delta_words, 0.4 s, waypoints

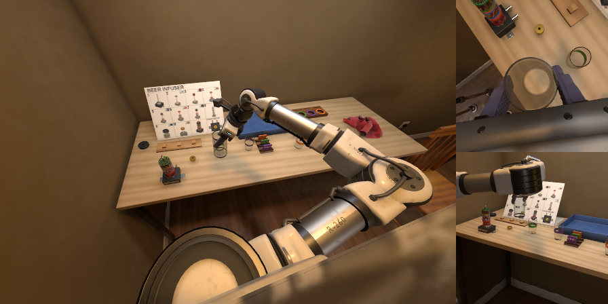R -37 435 449, -50 86 11, 22 0 98, 59. Camera 661, 0 75 66, 100 0 0

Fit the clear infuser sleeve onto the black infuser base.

R left 137 up 41 near 24 tipaway 0 close 4
